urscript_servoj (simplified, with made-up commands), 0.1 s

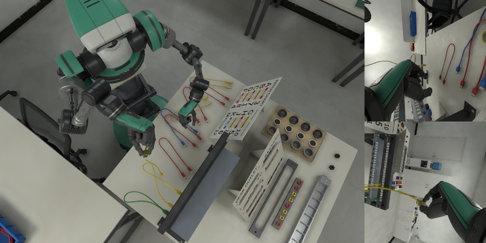R joints 110 21 -39 75 49 -92 -43, 624 -149 619, 70 -40 -59, 49 87 0, 1, tips 16 36 124, 16 59 125, 7 45 63, -10 43 56, -22 42 51. L joints 33 37 -17 117 73 -73 -82, 517 114 197, 66 -17 -73, 26 97 1, 16, tips 15 -25 124, 15 -68 125, 7 -43 74, -10 -41 66, -21 -39 60. Torso joints 228. Base. Camera 829 -154 1310, -29 21 -93, 59 81 0
right: servoj([1.9274, 0.3629, -0.6816, 1.3075, 0.8591, -1.6125, -0.7452])
right: rq_move(254)
right: set_thumb([0.016, 0.036, 0.124])
right: set_index([0.016, 0.059, 0.125])
right: set_middle([0.007, 0.045, 0.063])
right: set_ring([-0.010, 0.043, 0.056])
right: set_little([-0.022, 0.042, 0.051])
left: servoj([0.5717, 0.6474, -0.2941, 2.0409, 1.2788, -1.2780, -1.4281])
left: rq_move(213)
left: set_thumb([0.015, -0.025, 0.124])
left: set_index([0.015, -0.068, 0.125])
left: set_middle([0.007, -0.043, 0.074])
left: set_ring([-0.010, -0.041, 0.066])
left: set_little([-0.021, -0.039, 0.060])
set_torso([0.228])
set_base([0.000, 0.000, 0.0000])

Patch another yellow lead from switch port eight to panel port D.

right: servoj([1.9297, 0.3615, -0.6825, 1.3129, 0.8581, -1.6169, -0.7408])
right: set_thumb([0.020, 0.066, 0.110])
right: set_index([0.022, 0.030, 0.110])
right: set_ring([-0.010, 0.043, 0.055])
right: set_little([-0.021, 0.042, 0.051])
left: servoj([0.5652, 0.6513, -0.2881, 2.0473, 1.2821, -1.2767, -1.4289])
left: set_ring([-0.010, -0.041, 0.067])
set_base([0.019, -0.012, -0.0181])
